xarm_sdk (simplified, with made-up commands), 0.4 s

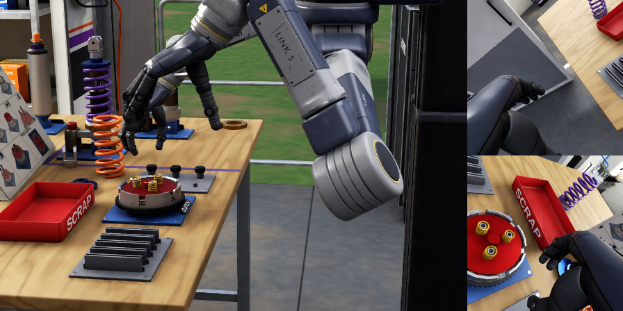R 507 -208 118, 0 0 -100, 76 65 0, 47, tips 15 15 125, 23 78 126, 6 75 125, -10 40 66, -21 39 60. L 305 369 328, 0 0 -100, -100 0 0, 96, tips 15 12 123, 21 -106 124, 4 -106 125, -13 -107 122, -28 -104 102. Base. Camera 61 1433 603, 14 -95 -29, -99 -15 -1
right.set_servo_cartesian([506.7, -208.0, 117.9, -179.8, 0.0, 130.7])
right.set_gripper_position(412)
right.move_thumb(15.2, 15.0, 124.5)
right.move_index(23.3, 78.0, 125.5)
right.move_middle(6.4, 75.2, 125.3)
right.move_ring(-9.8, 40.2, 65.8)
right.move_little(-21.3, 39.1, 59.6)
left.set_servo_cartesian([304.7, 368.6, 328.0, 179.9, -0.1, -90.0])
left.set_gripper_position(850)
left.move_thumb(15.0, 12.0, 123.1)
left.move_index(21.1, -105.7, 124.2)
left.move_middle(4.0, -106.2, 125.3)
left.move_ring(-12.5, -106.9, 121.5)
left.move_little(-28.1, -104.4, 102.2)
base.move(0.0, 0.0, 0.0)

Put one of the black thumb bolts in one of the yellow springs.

right.set_servo_cartesian([507.4, -256.4, 115.6, -179.8, 0.1, 120.3])
right.set_gripper_position(315)
right.move_thumb(15.2, 22.2, 124.0)
right.move_index(23.3, 71.2, 125.1)
right.move_middle(6.4, 72.2, 125.3)
right.move_ring(-9.9, 40.3, 65.3)
right.move_little(-21.6, 38.6, 59.2)
left.set_servo_cartesian([304.8, 368.8, 328.3, 179.9, -0.1, -90.0])
